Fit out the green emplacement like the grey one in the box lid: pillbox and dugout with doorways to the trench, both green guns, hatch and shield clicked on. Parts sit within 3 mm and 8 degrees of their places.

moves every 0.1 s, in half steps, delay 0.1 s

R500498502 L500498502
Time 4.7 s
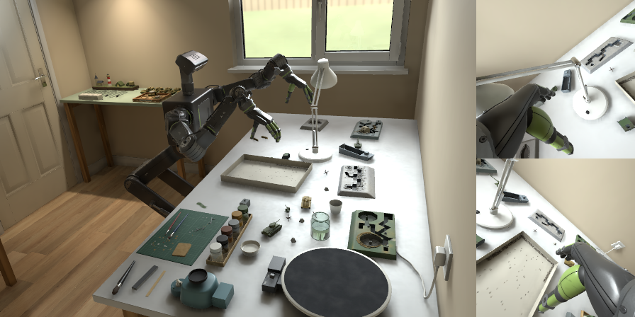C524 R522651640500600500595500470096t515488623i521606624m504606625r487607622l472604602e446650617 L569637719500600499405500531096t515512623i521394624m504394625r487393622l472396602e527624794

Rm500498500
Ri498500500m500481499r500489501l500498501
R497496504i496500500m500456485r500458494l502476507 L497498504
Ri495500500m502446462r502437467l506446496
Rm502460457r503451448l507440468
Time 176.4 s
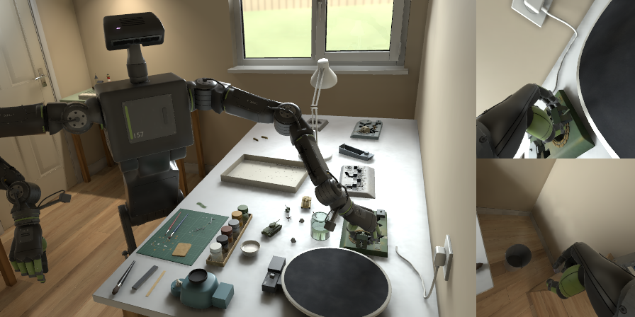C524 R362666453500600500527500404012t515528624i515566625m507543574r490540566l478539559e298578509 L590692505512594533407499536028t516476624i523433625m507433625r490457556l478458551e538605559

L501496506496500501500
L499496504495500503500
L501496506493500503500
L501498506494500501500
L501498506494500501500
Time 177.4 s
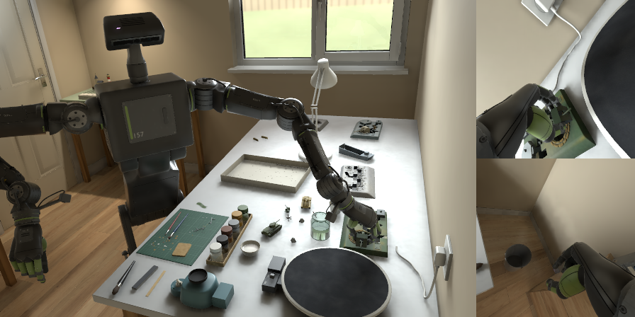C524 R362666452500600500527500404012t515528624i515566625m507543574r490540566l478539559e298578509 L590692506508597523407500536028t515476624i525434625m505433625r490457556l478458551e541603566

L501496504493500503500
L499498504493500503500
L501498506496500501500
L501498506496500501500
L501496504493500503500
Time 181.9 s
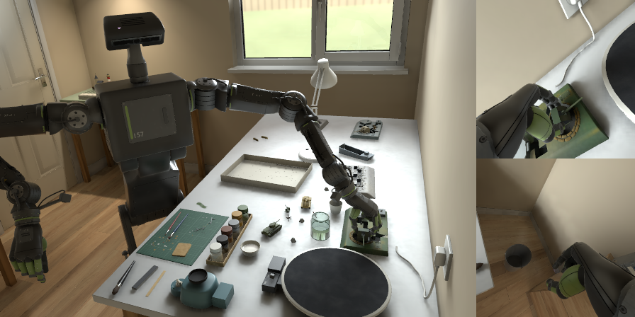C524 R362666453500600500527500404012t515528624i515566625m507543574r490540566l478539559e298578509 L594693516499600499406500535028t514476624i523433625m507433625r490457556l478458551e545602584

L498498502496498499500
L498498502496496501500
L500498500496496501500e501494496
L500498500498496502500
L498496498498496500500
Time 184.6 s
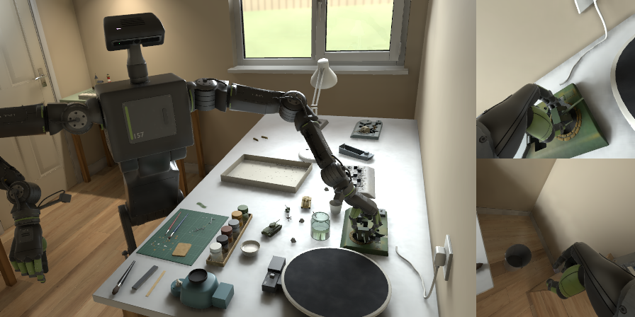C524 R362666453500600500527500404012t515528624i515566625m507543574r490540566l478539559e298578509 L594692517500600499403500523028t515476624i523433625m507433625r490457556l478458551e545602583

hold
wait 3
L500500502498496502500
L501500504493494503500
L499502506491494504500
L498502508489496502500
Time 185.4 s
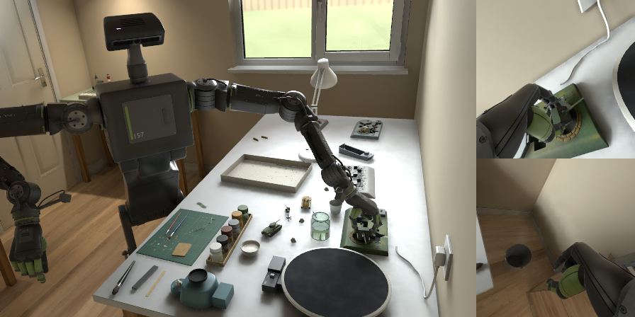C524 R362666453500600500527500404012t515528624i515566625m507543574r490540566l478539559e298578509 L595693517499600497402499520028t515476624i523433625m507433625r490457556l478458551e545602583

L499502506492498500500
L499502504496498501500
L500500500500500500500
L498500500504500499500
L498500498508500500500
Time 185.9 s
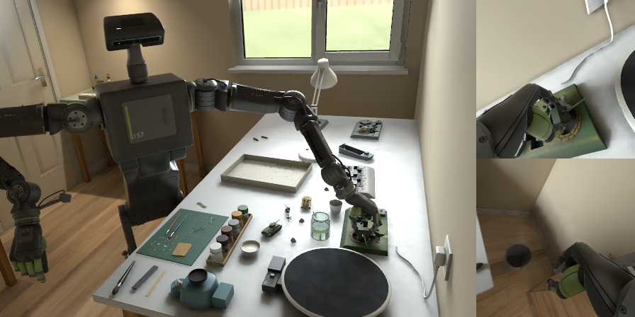C524 R362666453500600500527500404012t515528624i515566625m507543574r490540566l478539559e298578509 L595693518498600491402499518028t515476624i523433625m507433625r490457556l478458551e545602585

L498500498509500498500
L498500498506500499500
hold
hold
hold
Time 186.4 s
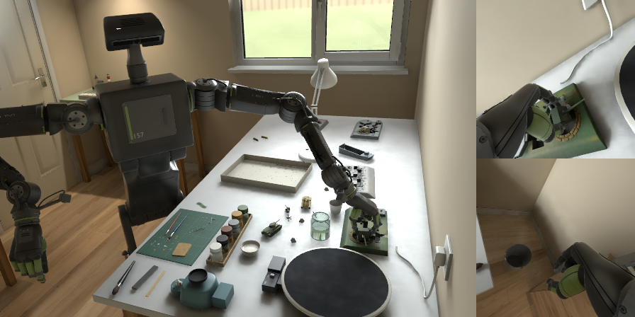C524 R362666453500600500527500404012t515528624i515566625m507543574r490540566l478539559e298578509 L595693517498600497402499518028t515476624i523433625m507433625r490457556l478458551e545602582

Lt505466487i499518494
hold
hold
L499498504490500500500
L499500504482498500500
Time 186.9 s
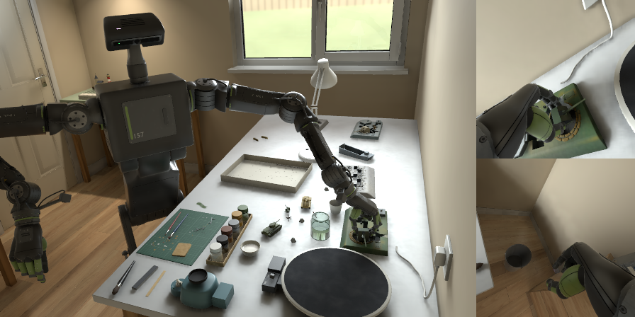C524 R362666453500600500527500404012t515528624i515566625m507543574r490540566l478539559e298578509 L595693517498600497402499518028t516476624i525434625m507433625r490457556l478458551e545602582

L499500504482496500500
L500500502485496501500
hold
hold
hold
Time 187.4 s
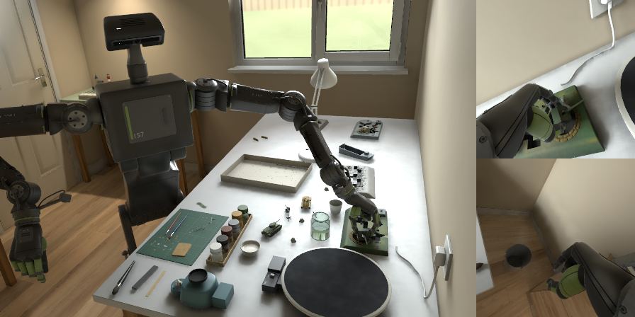C524 R362666453500600500527500404012t515528624i515566625m507543574r490540566l478539559e298578509 L595693517498599485401500516028t516476624i525434625m507433625r490457556l478458551e545603587

L500500500500500502500
hold
L501500504
hold
L501500506
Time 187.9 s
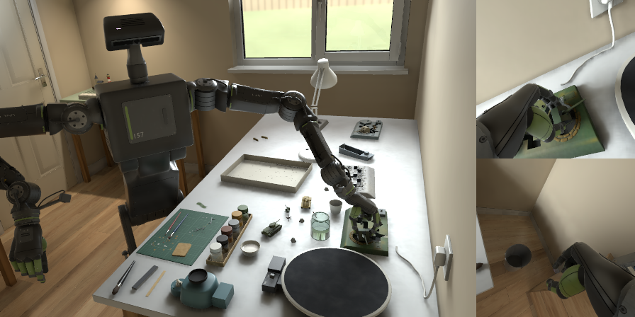C524 R362666453500600500527500404012t515528624i515566625m507543574r490540566l478539559e298578509 L595693517497599484401499516028t516476624i525434625m507433625r490457556l478458551e545603587

hold
L498502508
L498502508
hold
L501502506
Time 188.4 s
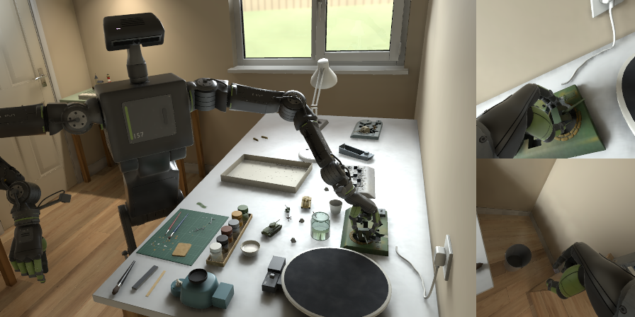C524 R362666453500600500527500404012t515528624i515566625m507543574r490540566l478539559e298578509 L595693518497599484401499516028t516476624i525434625m507433625r490457556l478458551e545603587

hold
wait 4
L498498498513500498500
L498494491523500496500
L497494485523500496500
L498494489519500496500
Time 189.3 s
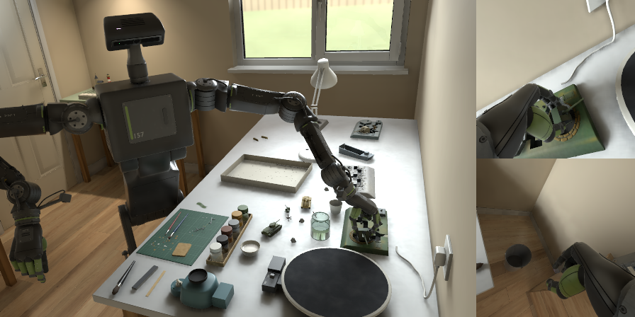C524 R362666453500600500527500404012t515528624i515566625m507543574r490540566l478539559e298578509 L595693517498600493401499516028t516476624i525434625m507433625r490457556l478458551e545603584

L497492493515500497500
L498494500511498496500
hold
L501498504502500500500
L503498507
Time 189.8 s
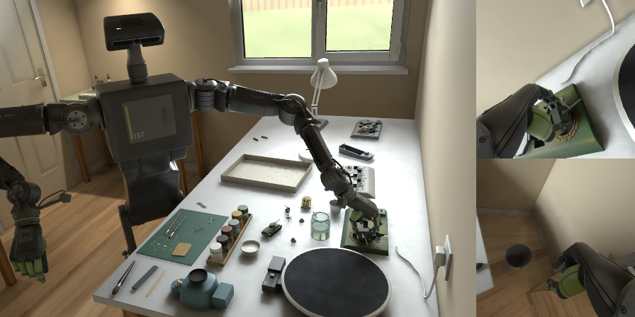C524 R362666453500600500527500404012t515528624i515566625m507543574r490540566l478539559e298578509 L594693516501600505401500515028t516476624i525434625m507433625r490457556l478458551e544603578

L501498506496500499500
L499498506
L499498504498500502500
Le499492496
hold
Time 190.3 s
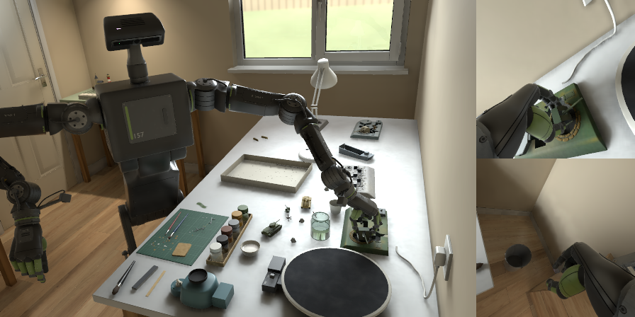C524 R362666453500600500527500404012t515528624i515566625m507543574r490540566l478539559e298578509 L595693517500600504401500515028t516476624i525434625m507433625r490457556l478458551e544603579

hold
hold
hold
L499496504498500500500
L499498504492500500500
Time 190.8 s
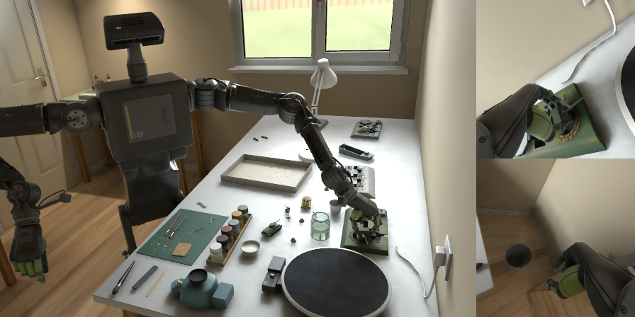C524 R362666453500600500527500404012t515528624i515566625m507543574r490540566l478539559e298578509 L595693517500600504401500515028t516476624i525434625m507433625r490457556l478458551e544602579

L499500506485500503500
L500500508483500503500
L500500508485500503500
L499500506491500502500
hold
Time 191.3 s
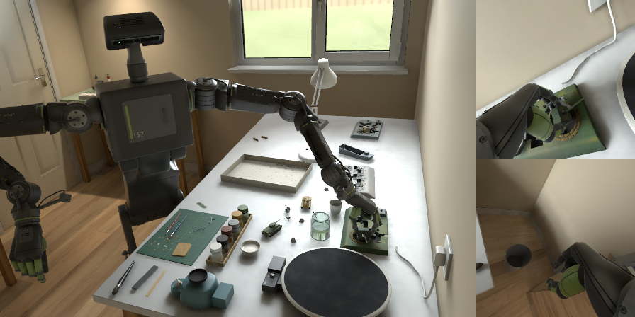C524 R362666453500600500527500404012t515528624i515566625m507543574r490540566l478539559e298578509 L595693518498600492401499515028t516476624i525434625m507433625r490457556l478458551e545602584

L499498504
L499496504502500498500
L499496504506500499500
L500498502506500499500
L498498500506500499500
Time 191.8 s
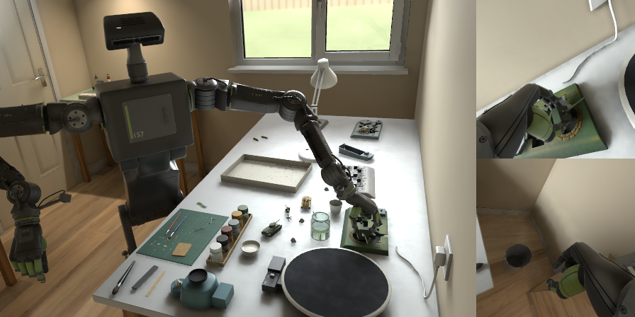C524 R362666453500600500527500404012t515528624i515566625m507543574r490540566l478539559e298578509 L595693519498600494401499515028t516476624i525434625m507433625r490457556l478458551e545602584

L498498500
L500498500502500498500
hold
hold
hold
hold
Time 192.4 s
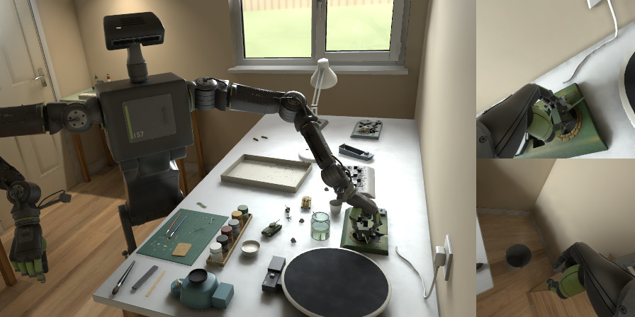C524 R362666453500600500527500404012t515528624i515566625m507543574r490540566l478539559e298578509 L595693518499600497401500515028t516476624i525434625m507433625r490457556l478458551e545602583

L498498502498498502500
L498500502493496503500
L499500504491496504500
L499500504489498502500
hold
L500500502
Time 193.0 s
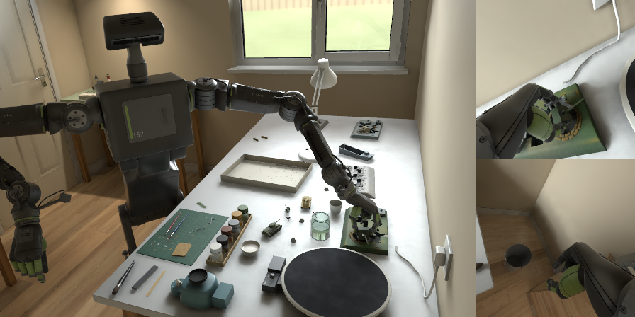C524 R362666453500600500527500404012t515528624i515566625m507543574r490540566l478539559e298578509 L595693519497600492401498513028t516476624i525434625m507433625r490457556l478458551e545602585

L499500504
hold
L499500506
L500500508
hold
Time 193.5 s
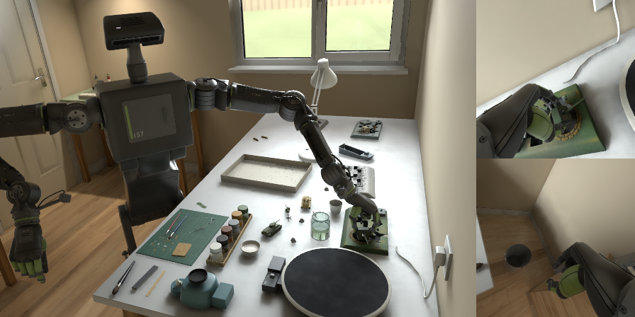C524 R362666452500600500527500404012t515528624i515566625m507543574r490540566l478539559e298578509 L595693519497599490401499513028t516476624i525433625m507433625r490457556l478458551e545602585

L501500506502500500500
L499500504506500499500
L498500500508500500500
L498498498508500500500
L498498500506500499500
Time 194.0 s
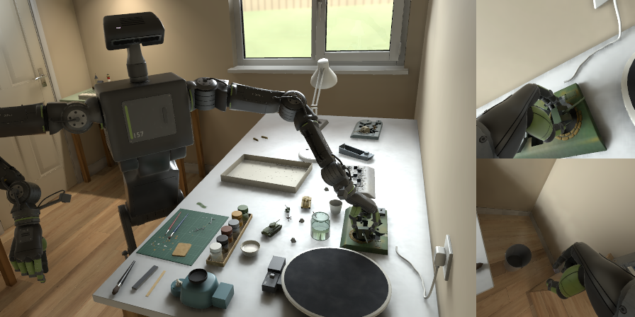C524 R362666453500600500527500404012t515528624i515566625m507543574r490540566l478539559e298578509 L595693519497600493401498513028t516476624i525433625m507433625r490457556l478458551e545602584

hold
L500498500
hold
hold
L500498502
hold
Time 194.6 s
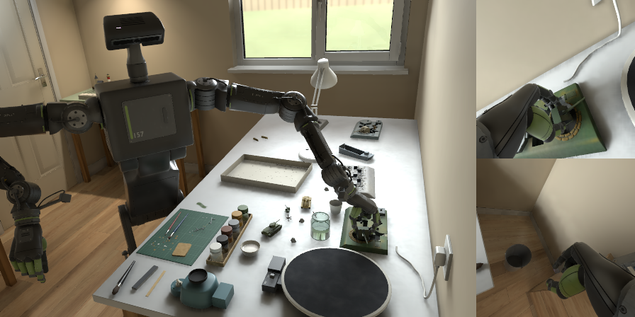C524 R362666453500600500527500404012t515528624i515566625m507543574r490540566l478539559e298578509 L595693519498600496401498513028t516476624i525434625m507433625r490457556l478458551e545602583

hold
L500498500504500499500
L498498498509500498500
L498498498509500498500
L498500498507500497500
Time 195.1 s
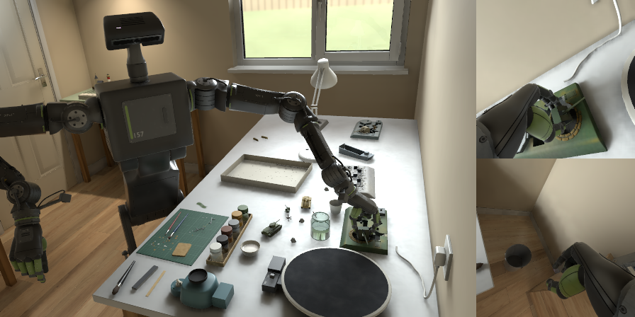C524 R362666453500600500527500404012t515528624i515566625m507543574r490540566l478539559e298578509 L595693519498600500401499513028t516476624i525434625m507433625r490457556l478458551e544602582

L500502500
L499504504
L499508504
L499512504
L499514504498500502500
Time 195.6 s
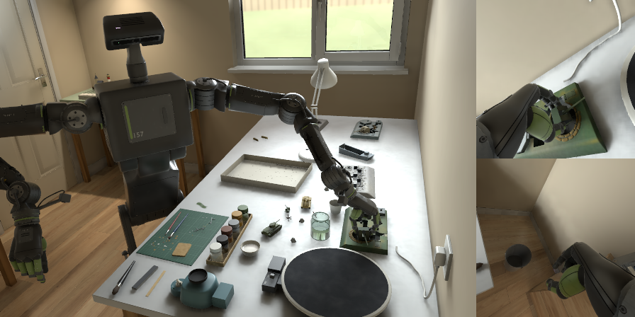C524 R362666453500600500527500404012t515528624i515566625m507543574r490540566l478539559e298578509 L595694519500600502401500513028t516476624i525434625m507433625r490457556l478458551e544603580

L499518506
L499520506
L499522506
L499524506
hold
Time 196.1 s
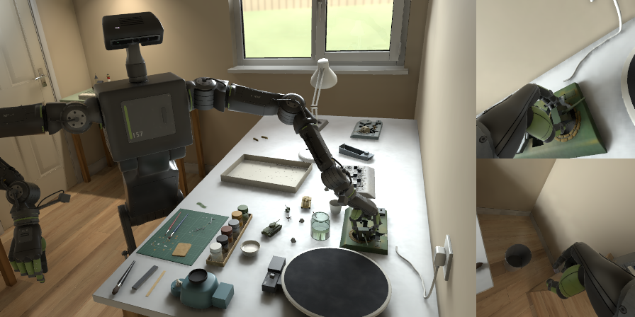C524 R361666453500600500527500404012t515528624i515566625m507543574r490540566l478539559e298578509 L595694519500600501401500512028t516476624i525434625m507433625r490457556l478458551e544604580

L497524505
L497522505
L497514505500500502500
L499506506
L499500506
